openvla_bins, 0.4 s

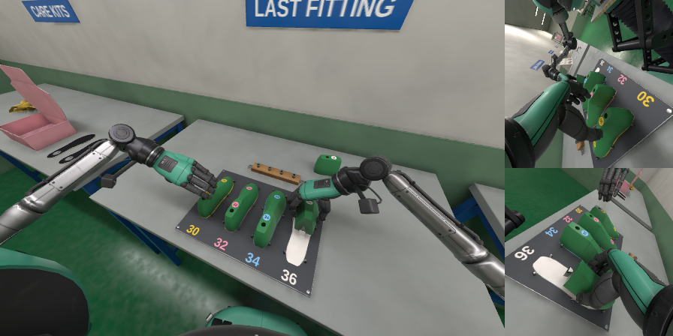R 156 139 492, -3 81 59, -93 -23 27, 51, tips 16 11 125, 20 76 126, 5 78 125, -12 78 121, -28 71 109. L -155 64 493, 40 50 76, -79 -23 57, 70, tips 15 -4 125, 21 -89 126, 4 -89 125, -13 -90 122, -27 -91 108. Base. Camera 1356, -1 -72 -69

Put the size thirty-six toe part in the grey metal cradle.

128 137 137 129 128 127 94 128 128 128 128 128 128 128 128 128 128 128 128 128 128 128 128 128 128 128 128 128 187 128 128 128 128 128 128 128 128 128 128 128 128 128 128 128 128 128 128
